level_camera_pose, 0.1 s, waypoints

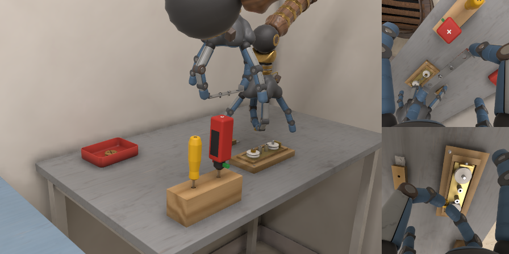R 218 426 1234, -1 100 0, 13 0 -99, 8, tips 0 -14 162, 116 0 177, 0 14 162, -121 0 175. L 90 240 1005, 0 100 0, -73 0 -69, 122, tips 0 71 179, 116 0 177, 0 -71 179, -116 0 177. Base. Camera 519, 1 32 95, 100 -2 0
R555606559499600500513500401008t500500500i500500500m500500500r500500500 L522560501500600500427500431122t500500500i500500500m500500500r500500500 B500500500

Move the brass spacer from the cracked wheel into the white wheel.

R558606558500600500507500400000t500502499m500495497 L522560501500600500427500431107t500486498m500521497
